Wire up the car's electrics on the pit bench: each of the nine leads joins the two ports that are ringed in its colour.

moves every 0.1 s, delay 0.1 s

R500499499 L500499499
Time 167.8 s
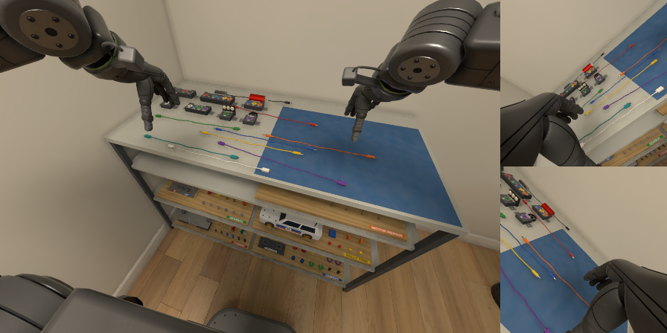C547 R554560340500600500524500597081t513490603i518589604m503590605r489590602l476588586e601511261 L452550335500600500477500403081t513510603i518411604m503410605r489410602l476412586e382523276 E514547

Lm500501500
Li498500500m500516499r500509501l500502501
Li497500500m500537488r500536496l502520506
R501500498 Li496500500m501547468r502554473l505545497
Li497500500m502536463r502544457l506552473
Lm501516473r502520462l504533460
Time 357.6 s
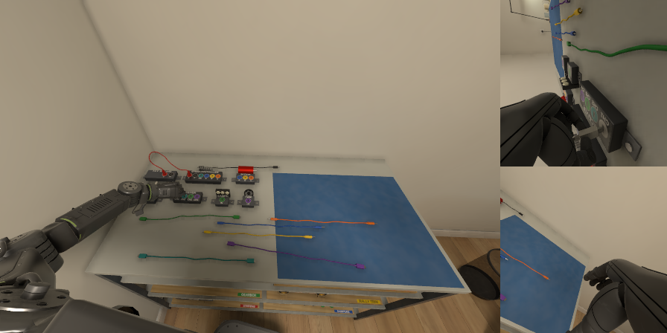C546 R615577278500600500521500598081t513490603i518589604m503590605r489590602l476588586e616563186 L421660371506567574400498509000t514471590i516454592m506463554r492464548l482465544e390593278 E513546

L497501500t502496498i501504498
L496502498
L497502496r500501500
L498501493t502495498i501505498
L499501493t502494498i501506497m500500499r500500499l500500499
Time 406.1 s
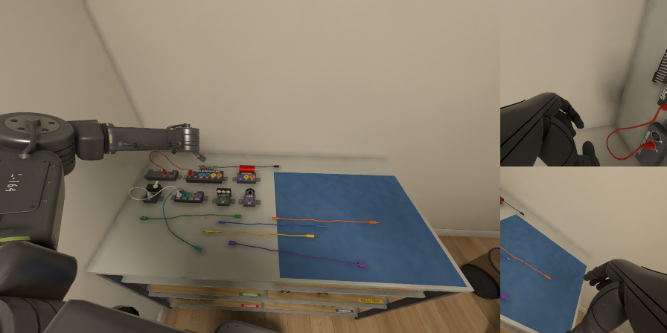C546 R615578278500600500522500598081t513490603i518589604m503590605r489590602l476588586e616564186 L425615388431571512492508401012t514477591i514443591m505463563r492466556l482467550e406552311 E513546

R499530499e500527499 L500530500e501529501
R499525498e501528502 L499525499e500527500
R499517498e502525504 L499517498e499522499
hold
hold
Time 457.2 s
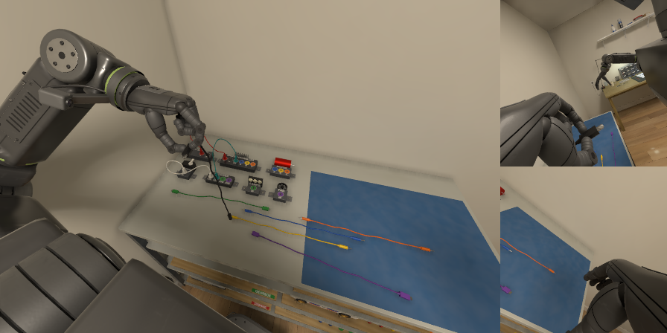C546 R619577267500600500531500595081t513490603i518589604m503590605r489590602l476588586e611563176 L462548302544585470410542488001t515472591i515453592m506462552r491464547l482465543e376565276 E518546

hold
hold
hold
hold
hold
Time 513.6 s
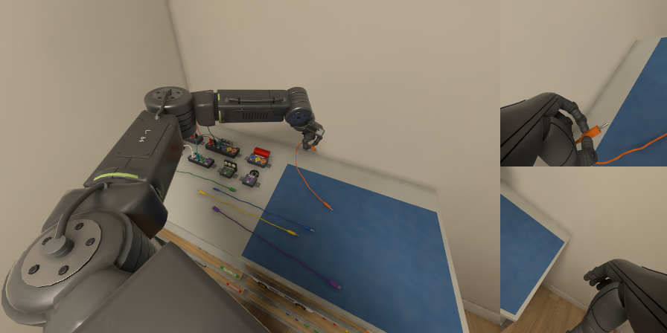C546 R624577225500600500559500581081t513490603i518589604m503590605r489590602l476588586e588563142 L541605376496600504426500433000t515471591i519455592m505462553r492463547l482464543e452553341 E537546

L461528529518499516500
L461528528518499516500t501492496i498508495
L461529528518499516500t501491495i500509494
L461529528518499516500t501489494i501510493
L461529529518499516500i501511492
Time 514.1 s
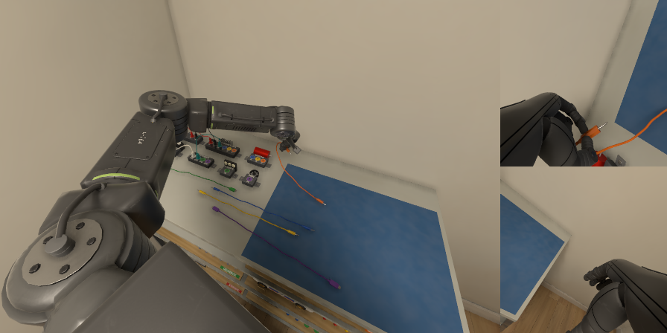C546 R624577225500600500559500581081t513490603i518589604m503590605r489590602l476588586e588563142 L524617389473592529427500432000t515471591i517455592m505462553r492463547l482464543e449555341 E537546

L460530528518499516500t502487493i502512491e497510499
L461530528518499516500
L465531527518500516500i502512492
L470531525516500515500
L480530522511500510500
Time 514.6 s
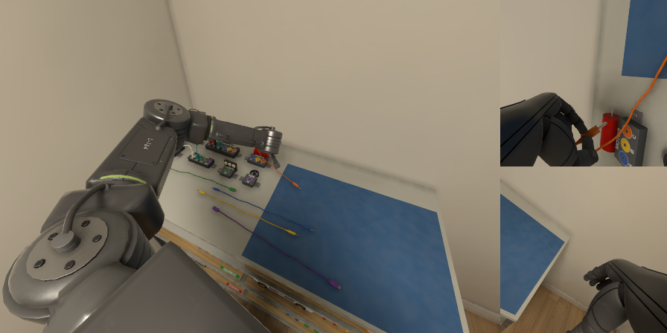C546 R624577225500600500559500581081t513490603i518589604m503590605r489590602l476588586e588563142 L510628400455575548427500432000t516471591i516455592m505462553r492463547l482464543e449561341 E537546

L490529519
L499525517
L504520515501500500500
L504512510
L503505505
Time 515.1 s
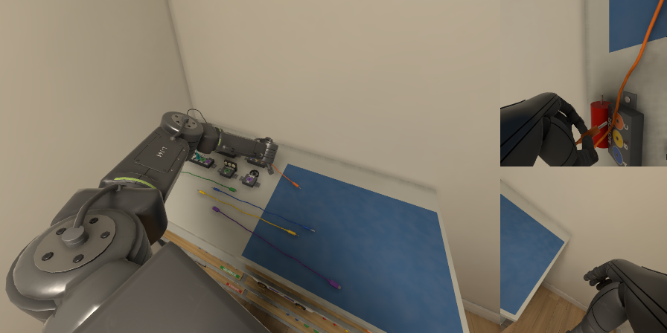C546 R624577225500600500559500581081t513490603i518589604m503590605r489590602l476588586e588563142 L509638408452571552427500431000t516471591i516455592m505462553r492463547l482464543e455568340 E537546

Lt501489494i502510493
Lt500493497i501507496
Lt500494498i501505497
hold
Lt500494497
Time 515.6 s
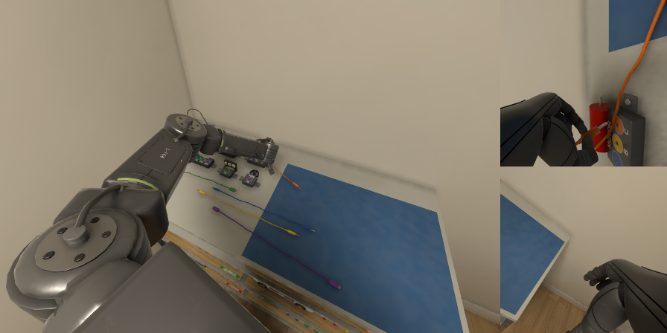C546 R624577225500600500559500581081t513490603i518589604m503590605r489590602l476588586e588563142 L509639408452571552427501432000t516471591i516455592m505462553r492463547l482464543e455568340 E537546

Li501506496
L500500499
hold
hold
hold
L496505499
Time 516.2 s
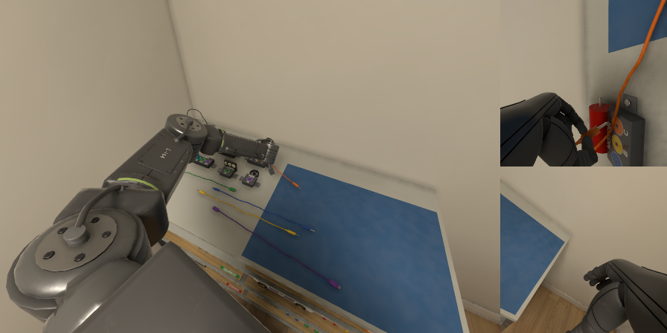C546 R624577225500600500559500581081t513490603i518589604m503590605r489590602l476588586e588563142 L509639408452571552427501432000t516471591i516455592m505462553r492463547l482464543e456568340 E537546

L493511499t500495498i501505497
L493511501
L495508503
L498504504t501496498i501504497m500500501r500501500l500501501
L498503504r500501501
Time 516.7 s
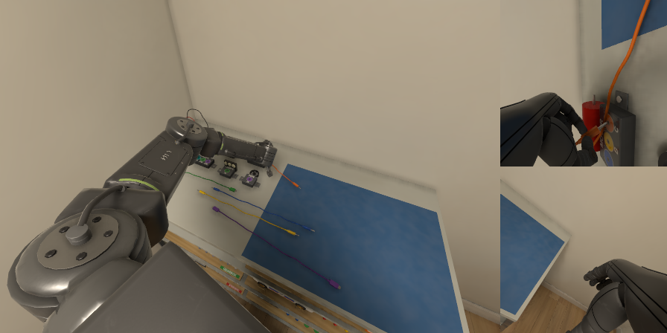C546 R624577225500600500559500581081t513490603i518589604m503590605r489590602l476588586e588563142 L507643409452571552427501432000t515471591i516455592m505462553r492464547l481465543e456570339 E537546

L499502502e505499500
L500502500
L501501498t500496498
L501501497m500501501
L502499496l501500501
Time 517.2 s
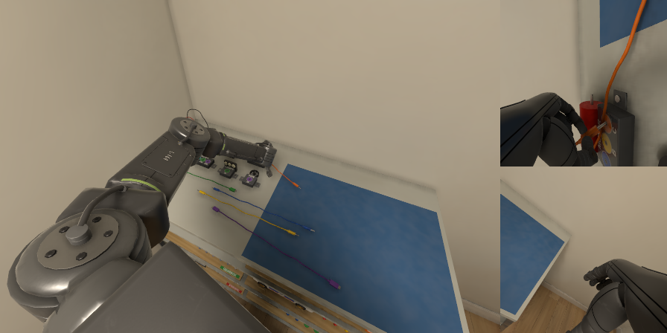C546 R624577225500600500559500581081t513490603i518589604m503590605r489590602l476588586e588563142 L508644409452571552427501431000t515471590i516455592m505462554r492464548l481465543e457570339 E537546

L503498495m500500501
L504497494
L505498494
L505499494i501504498
L506500493
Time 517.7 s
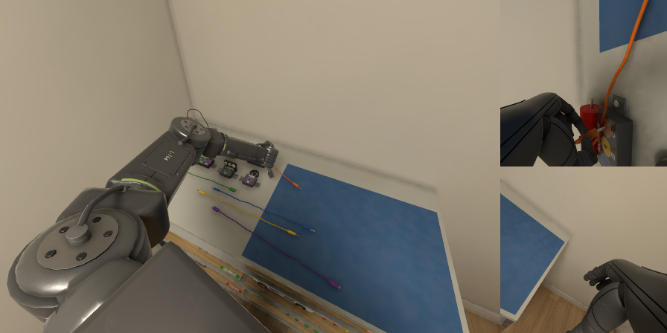C546 R624577225500600500559500581081t513490603i518589604m503590605r489590602l476588586e588563142 L510643408452571552427501431001t515472590i516454592m505463555r492464548l482465544e458570339 E537546

hold
hold
hold
Lt500496498
hold
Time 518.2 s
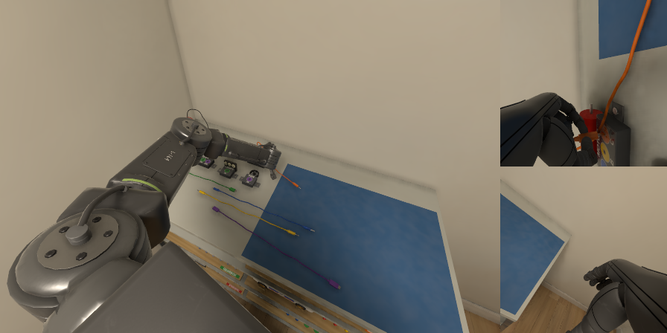C546 R624577225500600500559500581081t513490603i518589604m503590605r489590602l476588586e588563142 L511643406452571552427501432001t515472590i516454592m505462555r492464548l482465544e458570339 E537546

hold
hold
hold
hold
hold
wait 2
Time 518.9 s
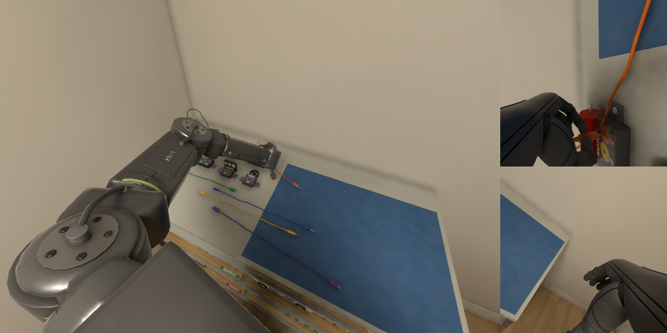C546 R624577225500600500559500581081t513490603i518589604m503590605r489590602l476588586e588563142 L511643406452571552427501432001t514472590i516454592m505462555r492464548l482465544e458570339 E537546

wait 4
L498501498504500498500
L498503497507500496500t501495498i501506497
L498503497507500496500t501494498m500500499l500500499
Lt501493497i500507496
Lt501491496i500509495m500500498r499500499
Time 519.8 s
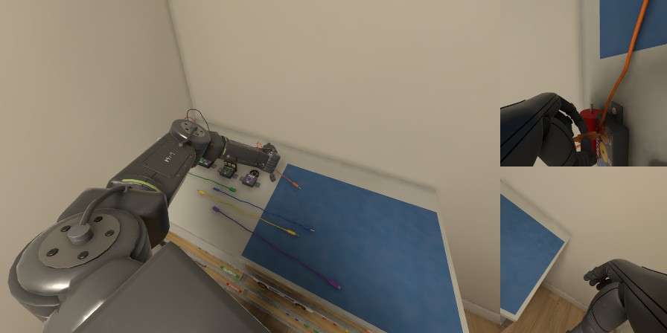C546 R624577225500600500559500581081t513490603i518589604m503590605r489590602l476588586e588563142 L511644406454569556427508432001t514471590i517454592m505462554r492464548l482465544e457572339 E537546

Li501510494
Lt502489495r500499499l500499499
Lt502488494i502512492
hold
Lt504481488i503518486m500500501r500500501l500500501
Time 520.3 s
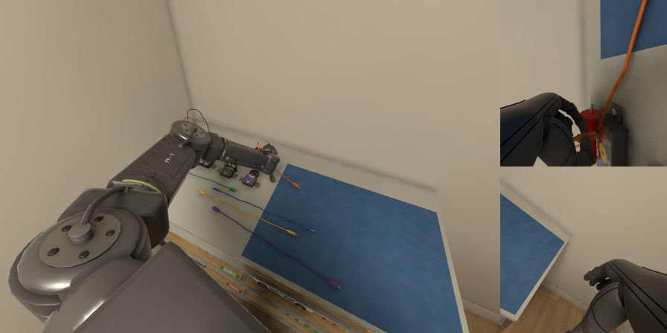C546 R624577226500600500559500581081t513490603i518589604m503590605r489590602l476588586e588563142 L511644406455569557427508432000t513471590i517454592m506462553r492463547l482465543e457572339 E537546

Lt506473479i505525476
L498500500t506472478i506526475r499500500
Lt506475483i506523479m500499499r500500499l500500499
L498501500499500499500t505480487i505521483m500500498r500499498
L497503501497500498500m500500498
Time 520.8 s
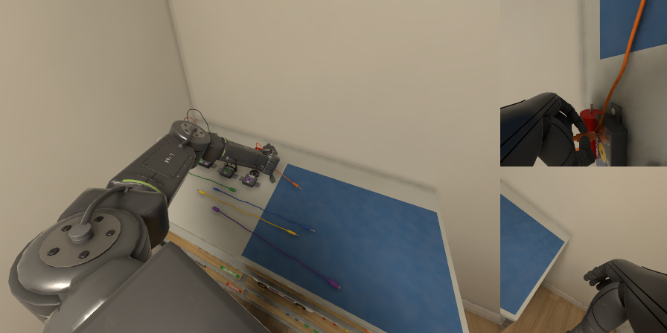C546 R624577226500600500559500581081t513490603i518589604m503590605r489590602l476588586e588563142 L511644406455569557427508432000t513470590i515453594m505462553r491464547l481465543e456572339 E537546

L497505501497500497500t505477484i506524479r500500499
L496508501t506475481i507525476m500500501
L497509500500500498500t506473479i507527473m500500501r500501500
L497509500t507471476i508528470
L496511500501500498500
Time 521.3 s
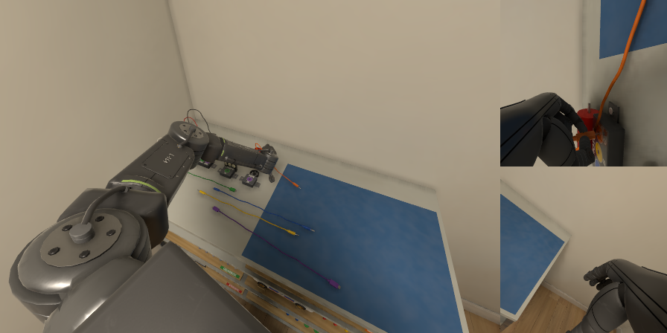C546 R624577226500600500559500581081t513490603i518589604m503590605r489590602l476588586e588563142 L510645406457571555428509432000t512469590i515453594m505462552r492464546l481465542e456573339 E537546

L496513500i509530469
L496513501t508474478
L497512501500500499500
hold
hold
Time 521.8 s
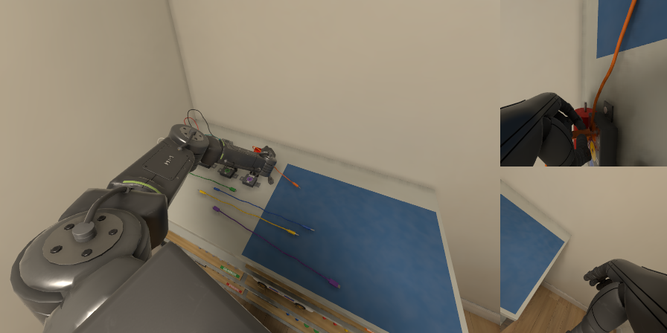C546 R624577226500600500559500581081t513490603i518589604m503590605r489590602l476588586e588563143 L510647406458571556428512432000t511466588i515450593m505462552r492464546l481465542e456575339 E537546

hold
L498507502
hold
hold
L499502501500500500500t508475480i508531472r500500501
L500498500t507482487i506526480m500500502l501501502
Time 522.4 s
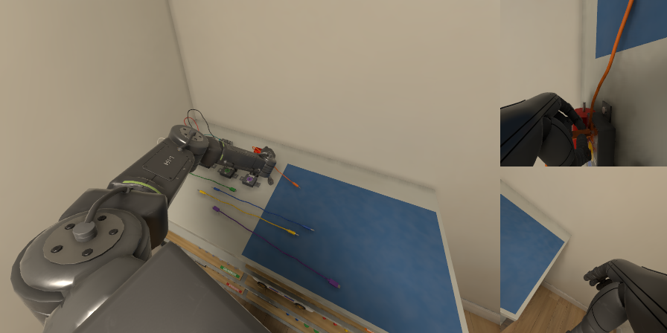C546 R624577226500600500559500581081t513490603i518589604m503590605r489590602l476588586e588563143 L510647406458571556428512432000t511466588i515450593m505462552r492464546l481465542e456575339 E537546

L501494497t504497498i502510493m500502506r500502505
L503488495t504509502i500497498m500500507r500502507l501503505e499490503
L505481494496500501500t503510502i499494499m500500505r500502507l501502506
L507474494492500502500t502510501i499493499m500499503r500500505
L507474496490501503500t500504500r500500502
